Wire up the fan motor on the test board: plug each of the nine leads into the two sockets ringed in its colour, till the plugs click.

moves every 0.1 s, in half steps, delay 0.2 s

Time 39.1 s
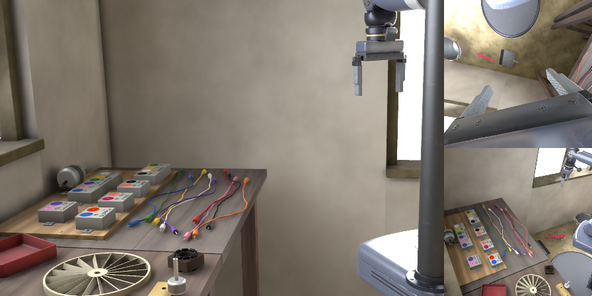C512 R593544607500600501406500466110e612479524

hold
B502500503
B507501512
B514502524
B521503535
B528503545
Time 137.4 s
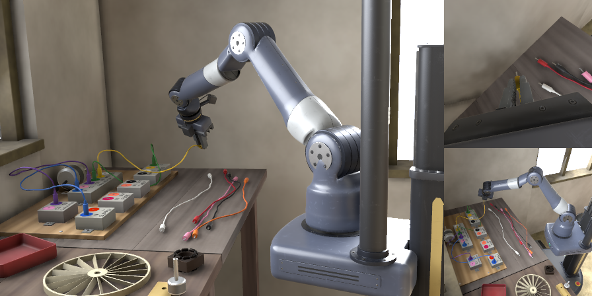C512 R475590701516584552576523439011e517508611

R470462487483520527500
R465468485485520526500
R462472484485520526500
R456478483486520528500
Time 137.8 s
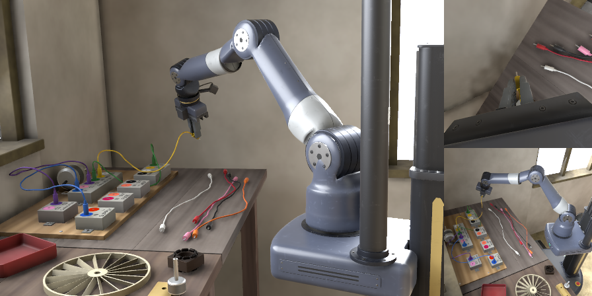C512 R470582699506591541562529427011e518507611

R456484483486520528500
R454488482483520527500
R454490482483520527500
R452492483486520528500
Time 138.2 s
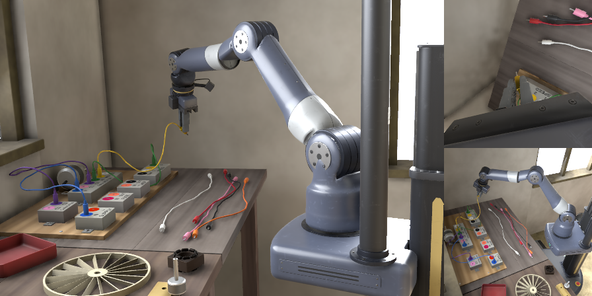C512 R459577695490595529541530414011e517509613

R453496480486520528500
R451502481484522529500
R454508482485520526500
R456516481485520526500
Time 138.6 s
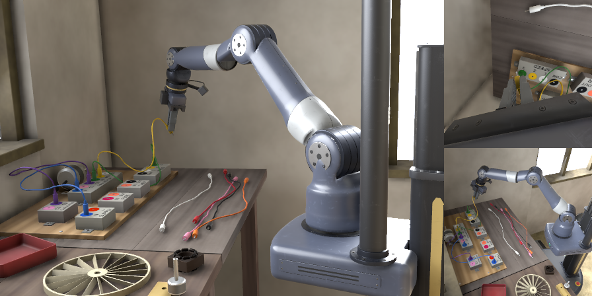C512 R449576692476595521524527407011e516510614

R461522483486520528500
R470532487486520528500
R478542489484520529500
R484548491484520529500
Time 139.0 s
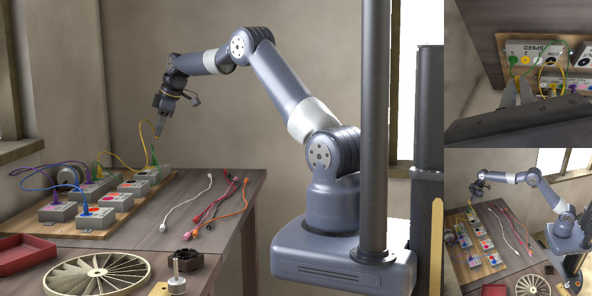C512 R439580688460591515504518402011e515511614

R490548494487518526500
R494544497490516519500
R496540497492512515500
R498528496496506509500
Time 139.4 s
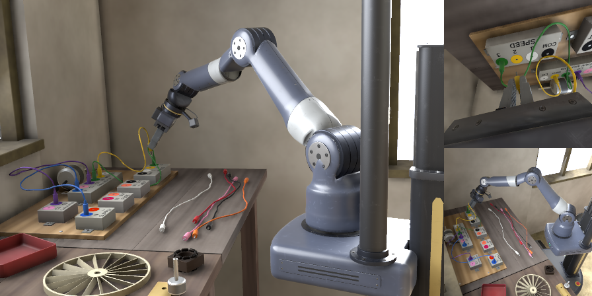C512 R435590686444582512487506401011e517512616

R501516497
R499506498
hold
hold
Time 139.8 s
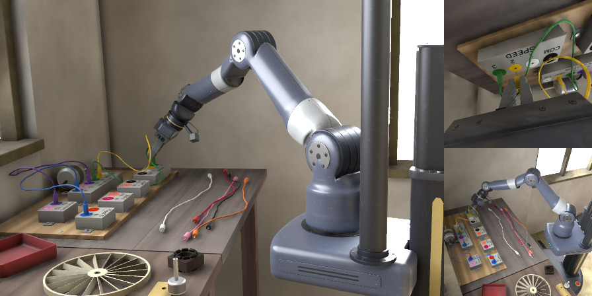C512 R434597686439578512481501402011e516514618

hold
hold
hold
hold
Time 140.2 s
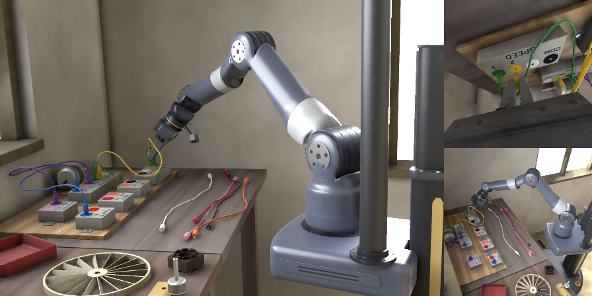C512 R434597686439579512481501402011e516514618

hold
R504500498
R504504498
R502508499
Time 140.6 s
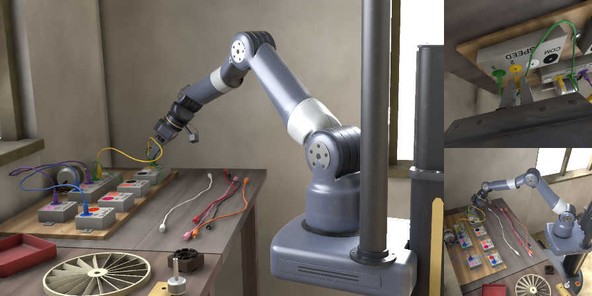C512 R434597686439579512481501402011e516514618

R502512499498500501500
R502518499
R502520499
R504524498
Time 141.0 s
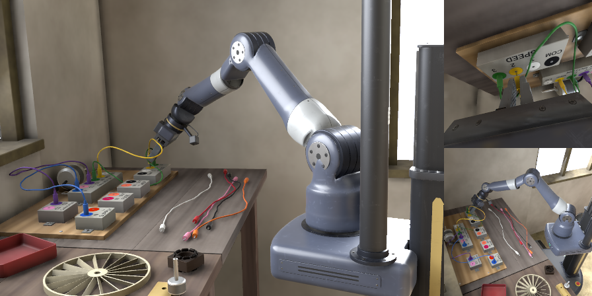C512 R434599686439579512481500402011e516515618

R504528498500500496500
R504532498
R504528498
R504530498
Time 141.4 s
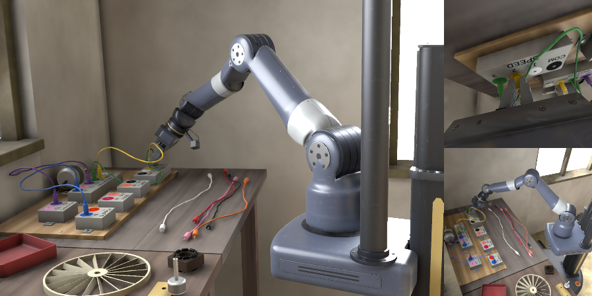C512 R434602686439578512481500402011e515517619

R503528496
R501516497
R501504497498500496500
R501498497499500498500
R502494499
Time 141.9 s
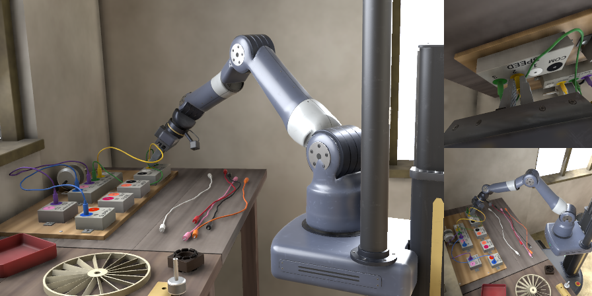C512 R434602686439578512481500402011e515517619

R502496499500500500500
R502498499
hold
hold
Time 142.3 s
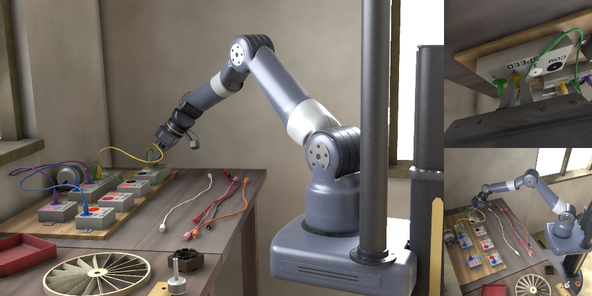C512 R434602686439578512481500402011e515516619

R502498499500500500514
hold
hold
hold
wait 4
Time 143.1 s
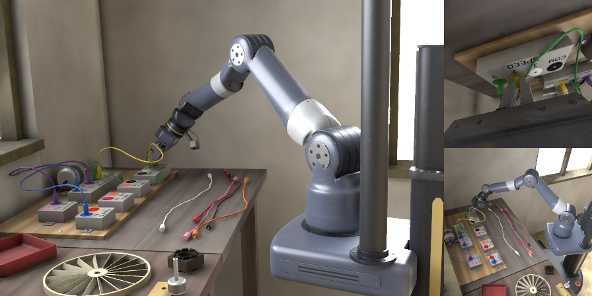C512 R434602686439578512481500402014e515516619

R505496497
R511488496
R518476495502498499500
R526466493504494495500
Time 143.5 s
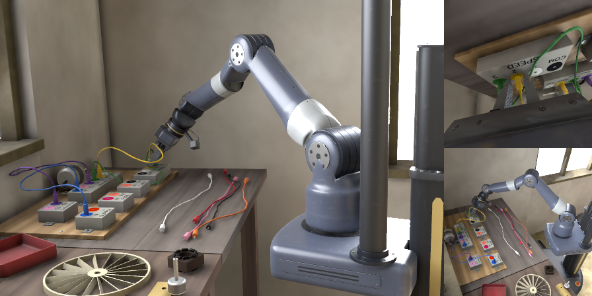C512 R435602686439578512481500402024e516516619

R529464495509488491500
R528464496514482483500
R526468497518480479500
R520470496519478481500
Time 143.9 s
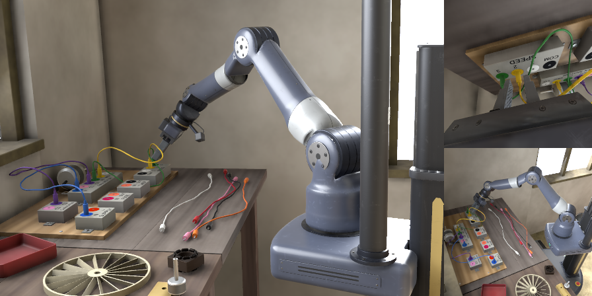C512 R439596685441580512485504401025e519511616

R520472496519476481500
R521474497520476478500
R523476497520478478500
R525478496520478478500
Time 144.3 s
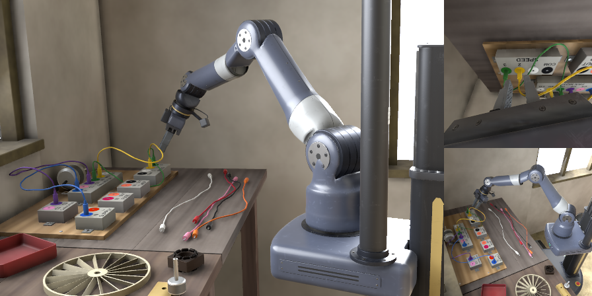C512 R444589684452586515504519402025e520507613

R529484495520476478500
R529488495518476479500
R531492494518478479500
R531496494521478480500
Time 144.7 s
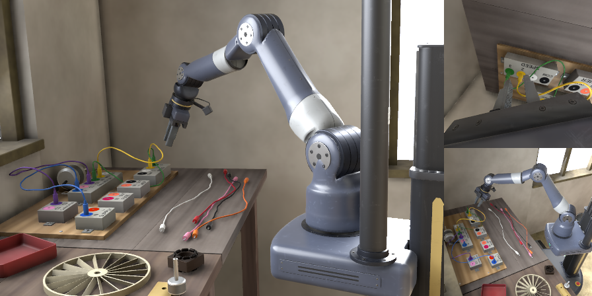C512 R450585684463591521525532409025e521504609

R532500496521476480500
R532504496518476479500
R529508495520478478500
R529508495520478478500
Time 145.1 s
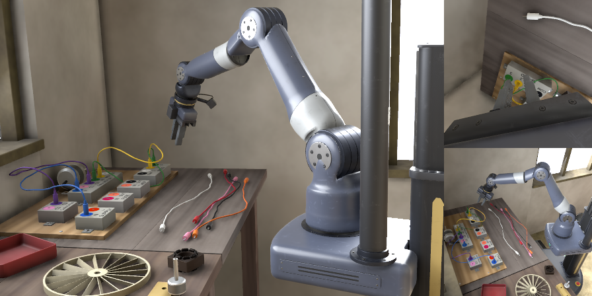C512 R456584683474592530547539421025e522500605

R529508495520476478500
R529510495520476478500
R529512495520478478500
R529512495519478481500
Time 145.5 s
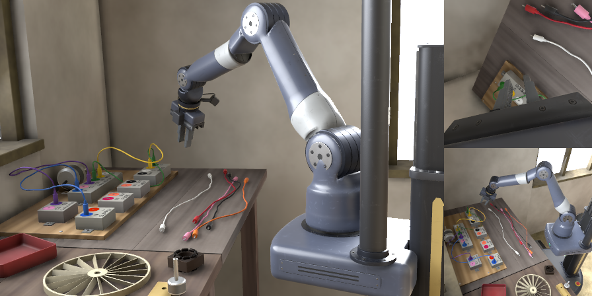C512 R463587682484590541568540439025e524497601

R527512495519478481500
R527512495520478478500
R525514496520476478500
R526516497520476478500
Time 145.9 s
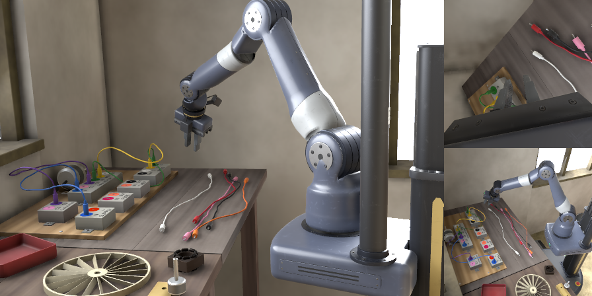C512 R469589681489586550582537456025e524495598

R525518496520478478500
R523518497519478481500
R522520495519476481500
R520520496520476478500
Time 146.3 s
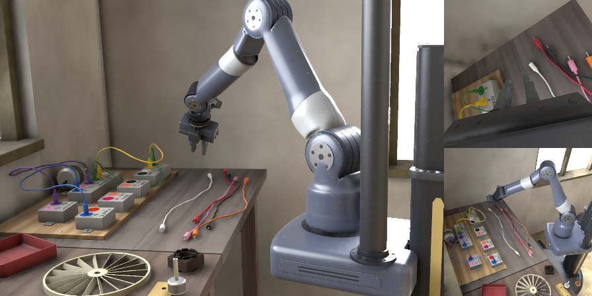C512 R474593681493579561593527476025e524495597

R519522497520476478500
R520522498521478480500
R520524498519480481500
R517524498514482483500
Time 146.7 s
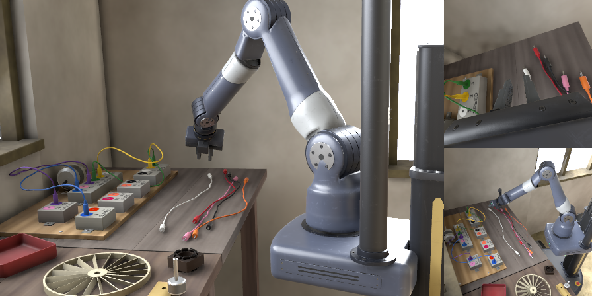C512 R478598680493570571599514497025e523495597

R514522497509488488500
R512516498506494494500
R508510498
hold
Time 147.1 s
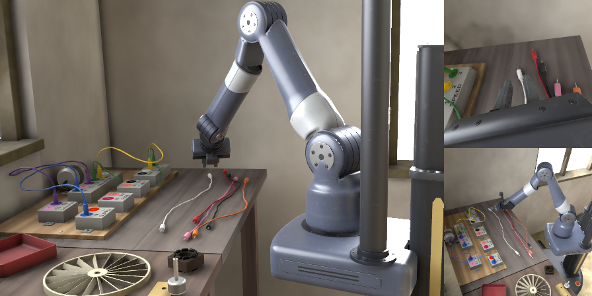C512 R482604679491562578599501511025e521498600

hold
hold
R499502507500498500497
R496508518
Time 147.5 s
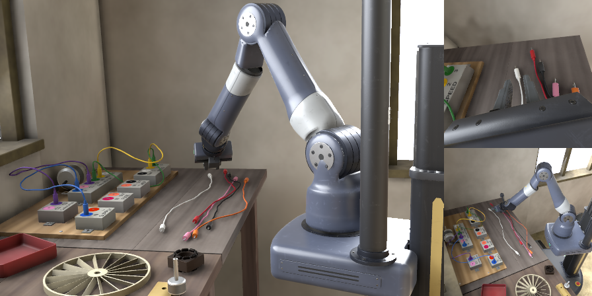C512 R483605679491562578599500511025e521498600

R496516530500496500500
R495520537502496499500
R496522534502496499500
R495522528
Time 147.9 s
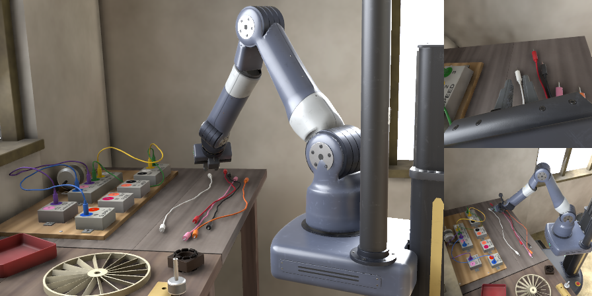C512 R482607683490562578599500513022e520500603

R498520517
R499516507
R501510502
R502506499
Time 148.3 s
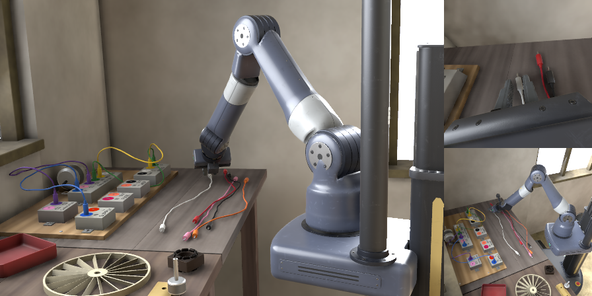C512 R481612689489562578599500515022e518505608

R502502499
hold
hold
R500498500500500500479
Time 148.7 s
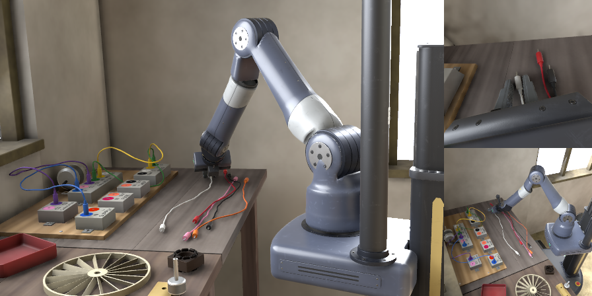C512 R481614689489561578599500515022e517506610

hold
hold
hold
hold
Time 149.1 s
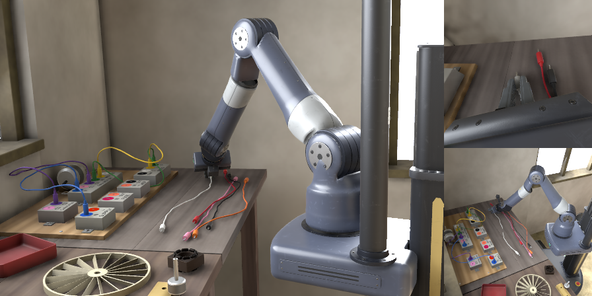C512 R481614689489561578599500515011e517506610

hold
R502492499498500501500
R502482499497502504500
R502468499495508507500
R500460500490512510500
R499454498485518515500
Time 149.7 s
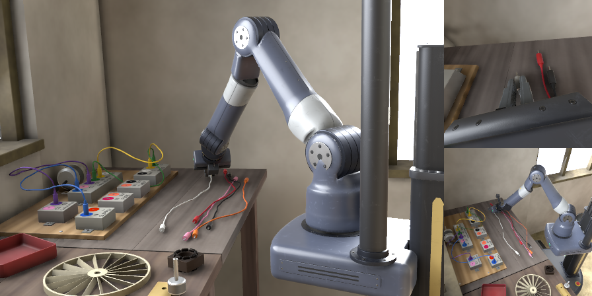C512 R481612689489562577599502513011e519504608

R499454498483522518500
R495454498479522520500
R494454497478524523500
R494454497480524522500
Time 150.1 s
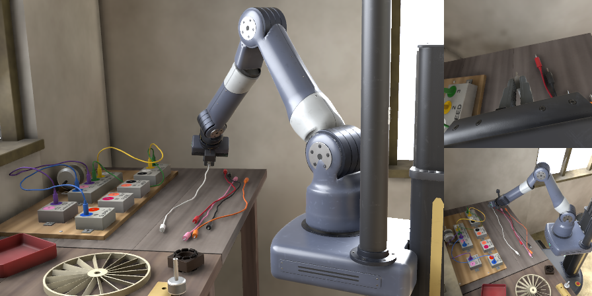C512 R480603689491568572599512501011e522500604

R494454497479524520500
R491456496479524520500
R485456494480524522500
R480462493480524522500
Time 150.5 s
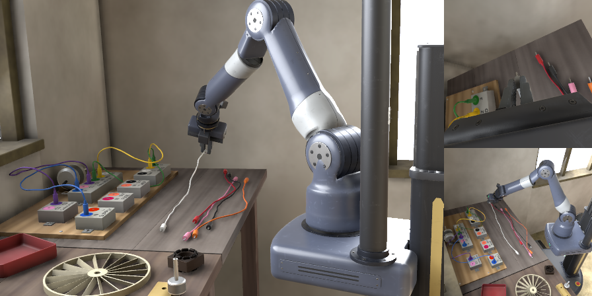C512 R479593689491578563595526481011e526496601

R476464493480524522500
R470466491480524522500
R467470490479524520500
R465476490479522520500
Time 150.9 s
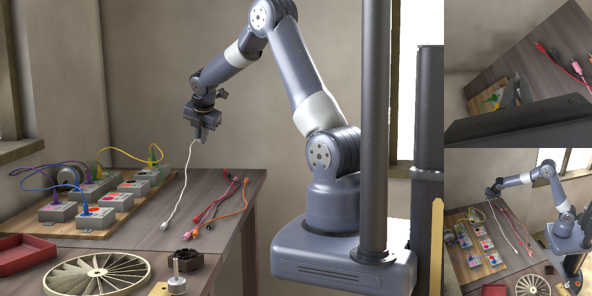C512 R474584688488585552584537460011e528494599

R460478490480524522500
R458482489480524522500
R458486489480524522500
R458490489482522521500
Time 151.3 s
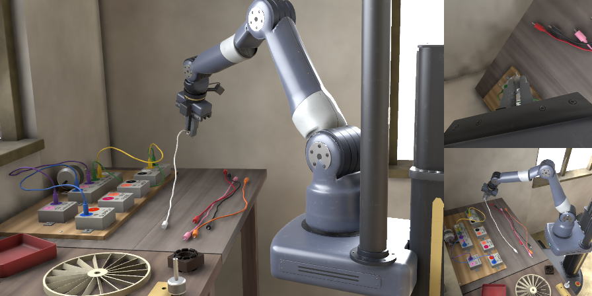C512 R466579686482590541568541439011e526496601

R458492489481522519500
R457492487479524520500
R457494487480524522500
R457498487482522521500
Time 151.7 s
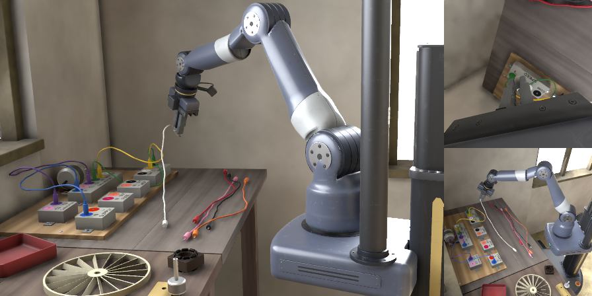C512 R455576683473592530547539421011e523499604

R454500486480522522500
R454506486480524522500
R459510488480524522500
R462520489480524522500
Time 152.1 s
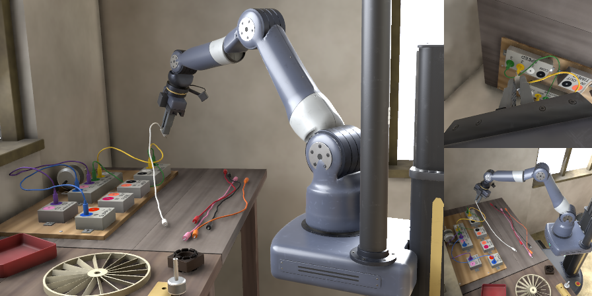C512 R445576680463590521526532409011e520502606

R467526490482524521500
R475536491482522521500
R483540493480522522500
R488542495480522522500
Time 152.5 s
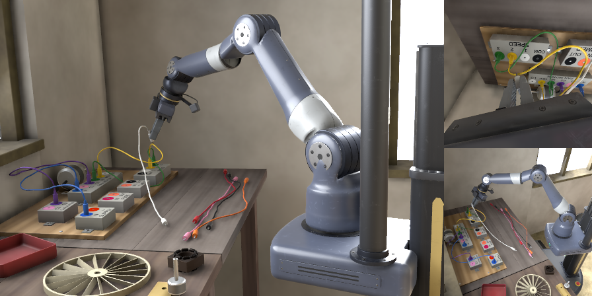C512 R437580678454587516506521403011e518504608

R491544496481522519500
R493542495485518515500
R495536496491512512500
R498526496495506507500
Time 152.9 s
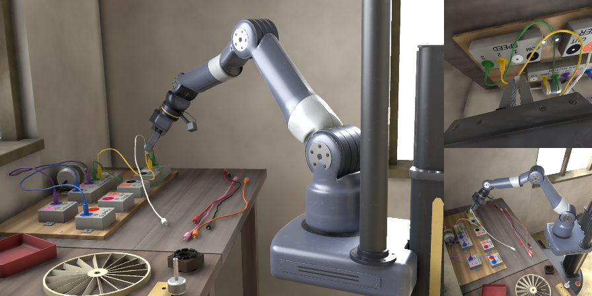C512 R434590677443581512487506401011e517507611

R502516499
R502506499
hold
hold
